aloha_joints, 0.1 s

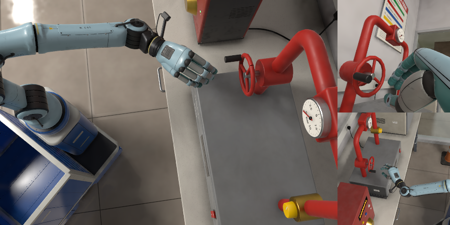R joints 38 -13 30 95 -113 56 142, 667 -546 1175, 26 -84 -48, -27 -54 79, 18, tips 18 38 147, 24 74 149, 5 75 149, -15 69 145, -33 72 130. Camera 296 -662 2093, 20 14 -97, 60 -80 1
[0.657, -0.230, 0.519, 1.653, -1.968, 0.972, 2.481, 0.16, 0.018, 0.038, 0.147, 0.024, 0.074, 0.149, 0.005, 0.075, 0.149, -0.015, 0.069, 0.145, -0.033, 0.072, 0.130]

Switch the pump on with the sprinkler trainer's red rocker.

[0.760, -0.317, 0.497, 1.766, -1.878, 0.830, 2.590, 0.33, 0.018, 0.027, 0.148, 0.025, 0.086, 0.150, 0.005, 0.085, 0.149, -0.015, 0.083, 0.145, -0.034, 0.085, 0.130]
